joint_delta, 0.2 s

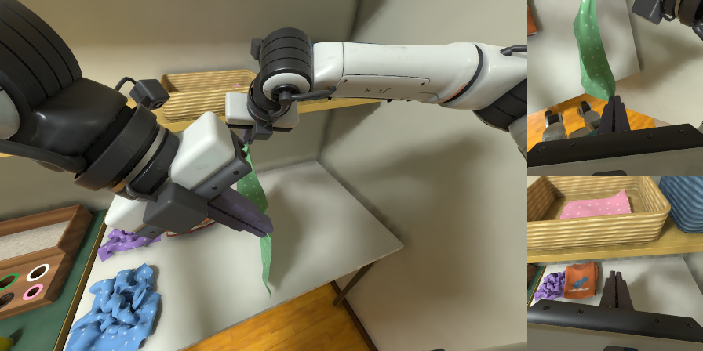R joints 111 31 -93 109 -112 76 86, 567 -62 1154, 69 13 -71, 1 -99 -17, 2. L joints 127 34 -96 128 -63 50 94, 303 -46 1151, 9 -57 -82, 0 -82 57, 2. Torso joints 398. Base. Head -12 40. Camera 153 -17 1377, 75 -16 -64, -21 -98 0

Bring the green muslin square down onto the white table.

R491497478512472479509499 L495493486508478475526499 B500500500
